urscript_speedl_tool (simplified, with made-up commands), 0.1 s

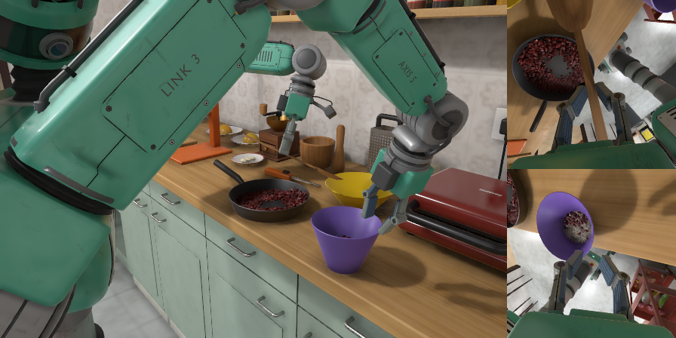R 211 323 619, -18 94 29, 50 34 -80, 30. L 71 286 919, -29 93 -24, -5 -26 -96, 16. Base. Camera 469, -1 34 94, 100 2 0

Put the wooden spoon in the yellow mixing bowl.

right: speedl(in_tool([-0.089, 0.024, -0.111, 0.00, 0.00, 0.00]), a=5)
right: rq_move(189)
left: speedl(in_tool([0.154, -0.142, -0.010, 0.46, 0.07, -0.18]), a=5)
left: rq_move(255)
set_base([0.000, 0.000, 0.00])
